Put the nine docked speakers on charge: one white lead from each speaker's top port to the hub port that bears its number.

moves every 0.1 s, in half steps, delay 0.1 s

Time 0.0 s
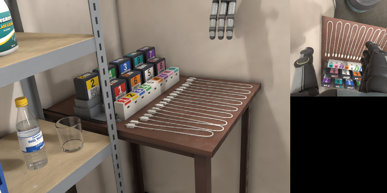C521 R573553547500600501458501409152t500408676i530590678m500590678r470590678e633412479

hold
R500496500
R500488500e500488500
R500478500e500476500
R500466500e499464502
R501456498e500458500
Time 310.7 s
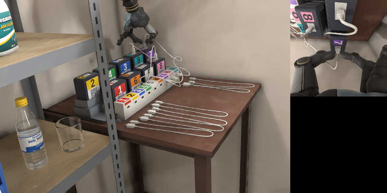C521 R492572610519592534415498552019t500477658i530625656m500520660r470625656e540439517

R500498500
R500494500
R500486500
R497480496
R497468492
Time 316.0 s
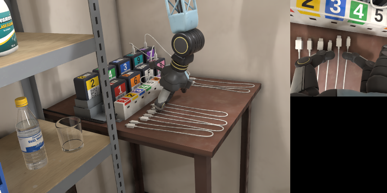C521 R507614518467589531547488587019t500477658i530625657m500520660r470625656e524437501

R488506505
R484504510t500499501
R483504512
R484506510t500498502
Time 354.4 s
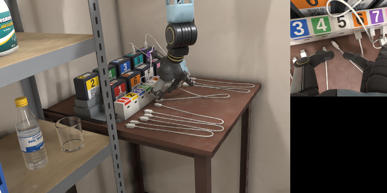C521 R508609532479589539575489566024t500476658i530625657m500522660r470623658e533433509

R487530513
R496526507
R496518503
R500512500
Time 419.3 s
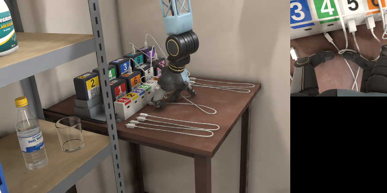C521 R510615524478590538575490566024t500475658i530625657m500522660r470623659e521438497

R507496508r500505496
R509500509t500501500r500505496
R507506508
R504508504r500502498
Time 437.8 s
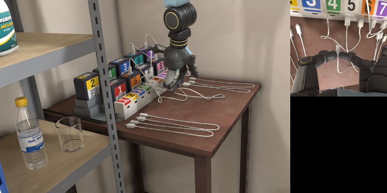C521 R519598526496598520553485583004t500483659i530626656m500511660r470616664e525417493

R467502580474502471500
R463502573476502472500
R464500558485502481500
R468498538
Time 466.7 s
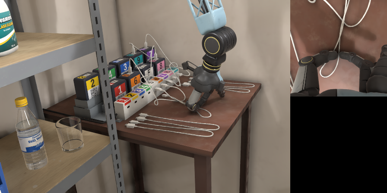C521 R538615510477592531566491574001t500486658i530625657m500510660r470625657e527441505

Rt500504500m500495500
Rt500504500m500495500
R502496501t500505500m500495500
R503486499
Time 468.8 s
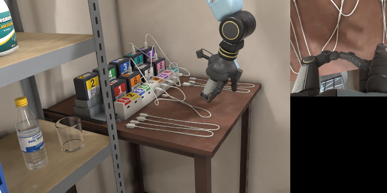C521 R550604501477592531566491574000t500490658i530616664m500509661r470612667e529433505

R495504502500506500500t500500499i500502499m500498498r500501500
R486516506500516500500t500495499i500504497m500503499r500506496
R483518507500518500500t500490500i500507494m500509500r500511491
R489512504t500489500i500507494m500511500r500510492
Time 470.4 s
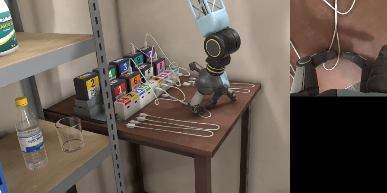C521 R543615505484592535580491559015t500480658i530625657m500518660r470625657e525442503

R501498503487500494500
R500496504477502488500
R499496506471502486500
R498500504470502488500
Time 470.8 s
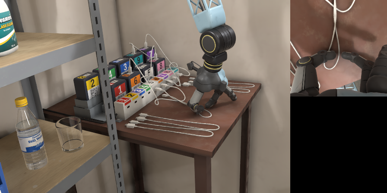C521 R543615505490597524580494559015t500480658i530625657m500518660r470625657e529437507

R499502502480502490500
R499504502491500496500
hold
hold
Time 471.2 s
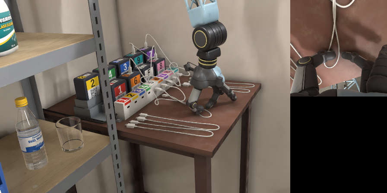C521 R543616505494599515580495559014t500480658i530625657m500518660r470625657e532434509

hold
hold
hold
R500502500
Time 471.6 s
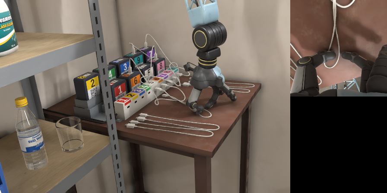C521 R543616505494599515580496559014t500480658i530625657m500518660r470625657e532434509

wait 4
R500504500t500499501
hold
hold
hold
Rm500499500
hold
hold
Rt500502501m500497500
Rt500504501m500495500
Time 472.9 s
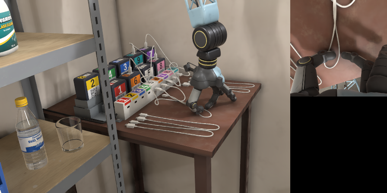C521 R543616505494599515580496559013t500481657i530625657m500517660r470625657e533435510

Rm500495500
R502504501t500504501m500495500
Rt500504500m500495500
Rm500495500
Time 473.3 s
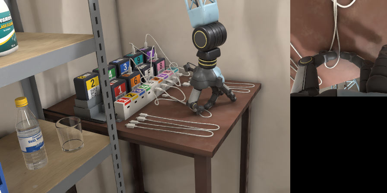C521 R543616505494599515580496559005t500484657i530625657m500512660r470625657e533435510

Rt500503500m500495500
Rt500503500m500495500
Rt500504501m500495500
Rm500495500
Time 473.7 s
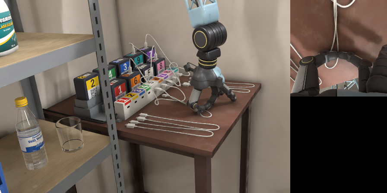C521 R543616505494599515580496559000t500487658i530625657m500507660r470625657e533435510

Rt500499500m500499499
Rt500503498i500498502m500493496r500497502
Rt500506496i500494505m500489493r500493506
Rt500509495i500491508m500485491r500493506
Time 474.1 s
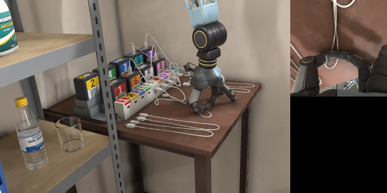C521 R543616505494599515580496559000t500487657i530623658m500506660r470622659e532435509

Ri500492507r500492506
Ri500492506r500492506
Ri500492506r500492506
Ri500493505m500486491r500492506
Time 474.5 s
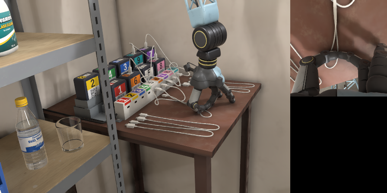C521 R543616505494599515580495559000t500487658i530613667m500506660r470617663e532435509

hold
Rr500492506
Ri500501499
hold
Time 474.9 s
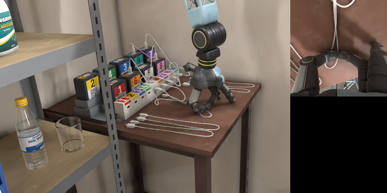C521 R543616505495599516580495559000t500487658i530606671m500506660r470616665e531435508

R500502500r500492506
R500496500
R501486498
R504476496
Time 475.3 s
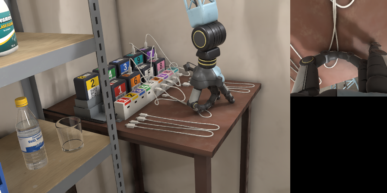C521 R543615505495599516580494559000t500488658i530604673m500506661r470613667e531434508

R511468492
R519462485t500507496i500504497m500488492
R525462481t500505497m500491495
R527462478t500504498m500493496
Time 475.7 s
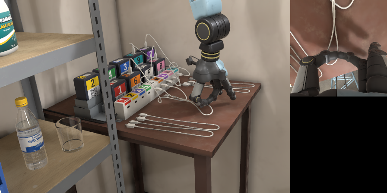C521 R546609503494599515580495559000t500488658i530603674m500506661r470608670e534429509

R525466481e508472497
R521470486e505478494
R514480489
R508492493
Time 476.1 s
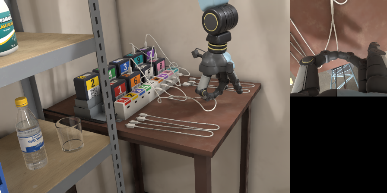C521 R551602499494599515580496559000t500487658i530601674m500506661r470608670e536422508

hold
hold
hold
hold
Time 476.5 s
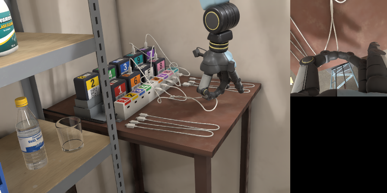C521 R551602499494599515580496559000t500487658i530601674m500506661r470608670e536422508

R502488501
R501472503498500499500
R501452503494502495500
R501440503485504490500
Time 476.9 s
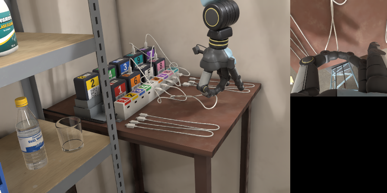C521 R552597499496599514581495559000t500487658i530601674m500506661r470608670e537416507

R496430507479506485500m500492495
R496424513474508480500
R491422518472508479500t500505497m500491494
R487422518470508479500t500506497m500489494
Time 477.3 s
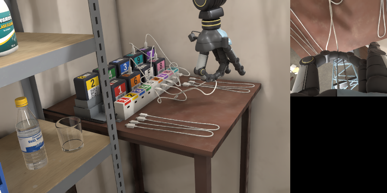C521 R551584501506600500583495556000t500487658i530601674m500506661r470608670e541402503

R485424521470508479500t500507496m500488493
R481426524472508479500t500508496m500487492e513460478
R481428524472508479500t500509495m500486491e514472489
R486430524473508482500e511480492
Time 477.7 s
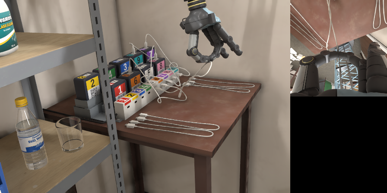C521 R548567505520596479585494552000t500488658i530601674m500506661r470608670e546389496

R488442521483504489500e509480491
R491458513e509480491
R495476506e505488494
Re502496496
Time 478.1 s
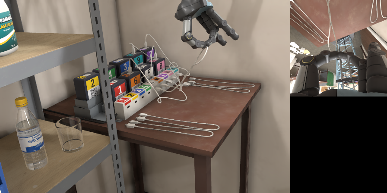C521 R546557508524593472586493551000t500488658i530601674m500506661r470608670e547384494

hold
hold
hold
hold
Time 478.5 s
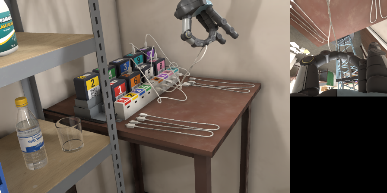C521 R546557508524593471586493551000t500488658i530601674m500506661r470608670e547385494

hold
R496490509500504500500
R491480518500508500500
R488472528502512501500
R487470531504512502500
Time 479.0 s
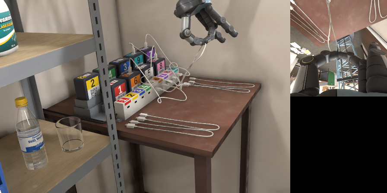C521 R545555510523593471588493548000t500488658i530601674m500506661r470608670e549383494

R484466537504512502500
R483468538502512501500
R483470538503514499500
R482472540504514502500
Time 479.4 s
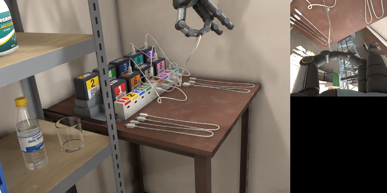C521 R542549517520593471592493539000t500488658i530601674m500506661r470608670e551380493

R480474539504512502500
R482476540504512502500
R481478542502512501500
R481480542502514501500
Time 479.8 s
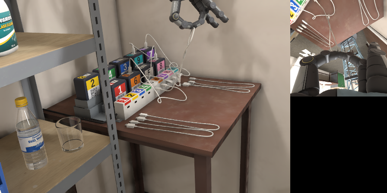C521 R538543525516594471595493531000t500488658i530601674m500506661r470608670e553379493

R485482535502512501500
R488486528502508501500
R492490516502504501500
R496496507502502501500
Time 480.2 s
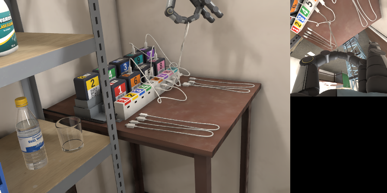C521 R535540532514595471597493524000t500488658i530601674m500506661r470608670e553379494

R498500499
hold
hold
hold
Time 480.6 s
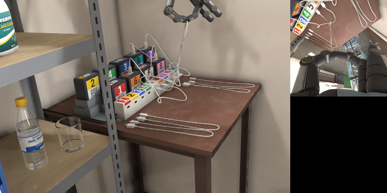C521 R535540532513595472597493523000t500488658i530601674m500506661r470608670e553379494

hold
hold
hold
R497500514503504499500
R494500530504510500500e504506511
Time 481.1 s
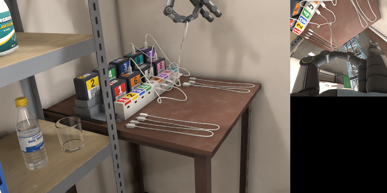C521 R535540532513595472597493523000t500488658i530601674m500506661r470608670e553379494

R487498545506514501500e504510515
R483498552508516502500
R474498547508516502500
R465498543509516500500t500507496m500489493
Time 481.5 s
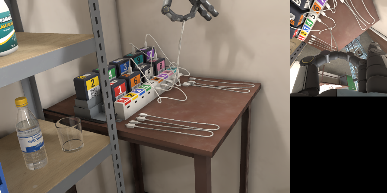C521 R532540542510596475599493513000t500488658i530601674m500506661r470608670e553381497

R457496537509516500500t500504497m500492495
R453494528509516500500t500505497
R448494519508516502500
R445494511508516502500
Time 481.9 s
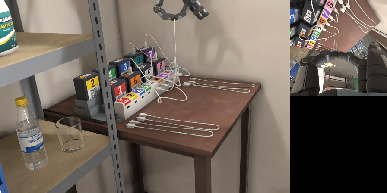C521 R523539548508597479600492501000t500488658i530601674m500506661r470608670e549384495

R444496501506512501500
R444496492504506500500
R446496482
R450496475502502501500
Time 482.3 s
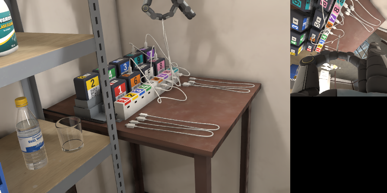C521 R513538549506598482600493494000t500488658i530601674m500506661r470608670e545385492

R457498465
R464500455
R474500449
R485500445e496484476
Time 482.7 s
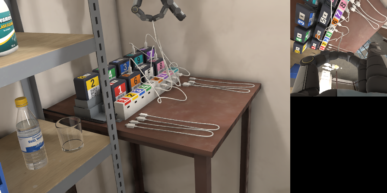C521 R503538541506598482600493493000t500488658i530601674m500506661r470608670e540385486

R497500443e503480477
R506502443
R516502445
R524504447
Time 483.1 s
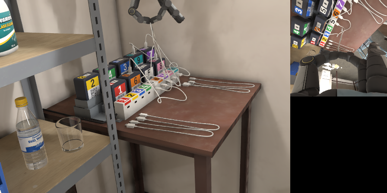C521 R503538530505598483600493493000t500488658i530601674m500506661r470608670e540380481

R534504454
R538504459
R538506465
R529504472
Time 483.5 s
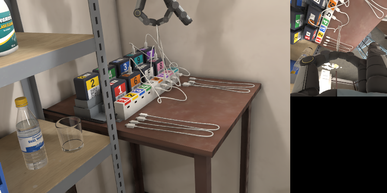C521 R509539520505598483600494493000t500488658i530601674m500506661r470608670e543376478

R518502482
hold
hold
hold
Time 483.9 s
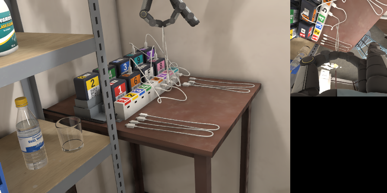C521 R513540517505598483600494493000t500488658i530601674m500506661r470608670e544375478

hold
hold
hold
hold
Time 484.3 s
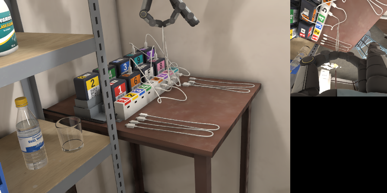C521 R512540517505598482600493493000t500488658i530601674m500506661r470608670e543375478

hold
hold
hold
hold
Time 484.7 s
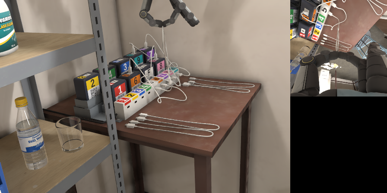C521 R512540517505598482600493493000t500488658i530601674m500506661r470608670e543375478

hold
R516504499500498500500
R535510497500496500500
R553514497502494501500
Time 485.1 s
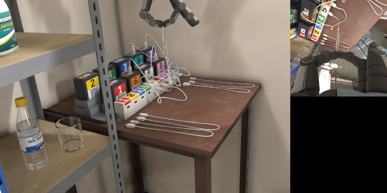C521 R513540517506598482600493494000t500488658i530601674m500506661r470608670e544375478

R560514496503494499500
R563514495503494499500
R564516496503494499500
R564518505502494501500
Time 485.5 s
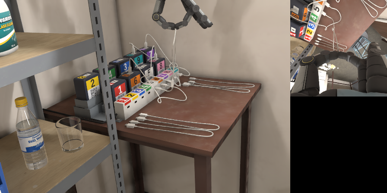C521 R524543517506599484600493498000t500488658i530601674m500506661r470608670e547374480

R562518515500494500500e526502533
R555516529501494498500e524508537
R547516541501492498500e518512536
R535514551503494499500
